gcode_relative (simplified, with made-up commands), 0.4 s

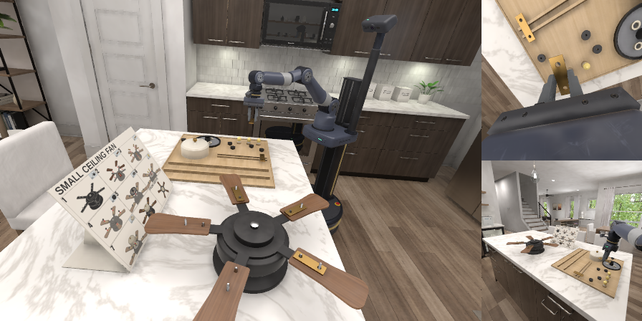R 724 13 182, 10 13 -99, 73 -68 -2, 25. Base. Camera 1505 1062 614, -50 -72 -47, -84 53 7

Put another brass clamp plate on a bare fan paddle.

G91 G1 X0.2 Y0.3 Z-0.1 A0.0 B0.0 C0.0 S14.9
M100 (base) 33.6 57.9 -0.6
